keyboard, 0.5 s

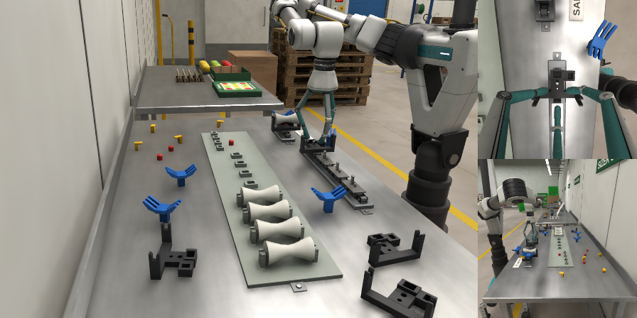R 243 360 1104, 1 100 3, 94 1 -34, 43, tips 0 -29 199, 25 14 199, -22 13 199. Base. Camera 438, 1 37 93, 100 -2 0

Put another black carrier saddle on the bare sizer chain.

> r33 k2 z6 middle -1 0 0
